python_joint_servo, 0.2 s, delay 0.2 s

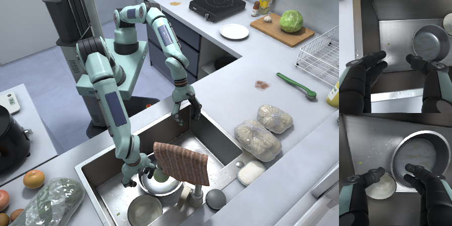R joints 49 28 -12 85 -17 60 -122, 371 -738 780, 4 5 -100, 69 72 7, 50, tips 0 -39 176, 15 34 178, -15 34 178. L joints -52 74 6 49 -36 56 93, 547 -452 868, 25 -37 -89, -72 -69 9, 50, tips 0 39 177, 15 -33 178, -15 -33 178. Torso joints 390. Camera 585 -1156 1741, -12 64 -76, 99 15 -2
right.servo_j([0.863, 0.487, -0.212, 1.488, -0.296, 1.049, -2.124])
right.gripper.move(0.050)
right.move_thumb(0.000, -0.039, 0.176)
right.move_index(0.015, 0.034, 0.178)
right.move_middle(-0.015, 0.034, 0.178)
left.servo_j([-0.906, 1.286, 0.101, 0.863, -0.624, 0.974, 1.625])
left.gripper.move(0.050)
left.move_thumb(0.000, 0.039, 0.177)
left.move_index(0.015, -0.033, 0.178)
left.move_middle(-0.015, -0.033, 0.178)
torso.move(0.390)

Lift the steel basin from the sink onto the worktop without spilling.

right.servo_j([0.887, 0.529, -0.200, 1.499, -0.262, 0.976, -2.116])
right.move_thumb(0.000, -0.037, 0.177)
right.move_index(0.015, 0.035, 0.178)
right.move_middle(-0.015, 0.035, 0.178)
left.servo_j([-0.912, 1.427, 0.095, 0.719, -0.615, 0.956, 1.617])
left.move_thumb(0.000, 0.037, 0.177)
left.move_index(0.015, -0.035, 0.178)
left.move_middle(-0.015, -0.035, 0.178)
